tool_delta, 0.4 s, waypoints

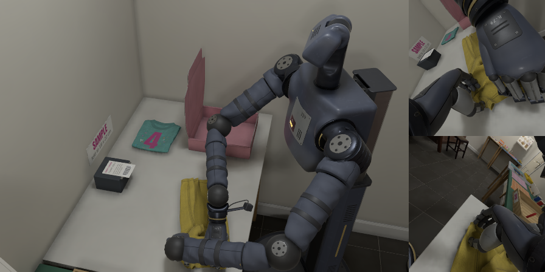R 62 1240 860, 9 100 -2, -15 0 -99, 34, tips 15 22 124, 21 71 125, 4 71 125, -12 72 122, -28 73 109. L -60 1239 866, 8 100 1, 10 0 -99, 34, tips 15 -22 124, 21 -71 125, 4 -72 125, -13 -72 121, -28 -74 110. Base. Camera 1264, 0 63 77, 100 0 0

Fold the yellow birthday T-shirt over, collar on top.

R501500504500500501499t500500500i500500499m500500500l500500500 L500499504501500500499t500500500i500500500m500500500r500500500l500500500 B500500500
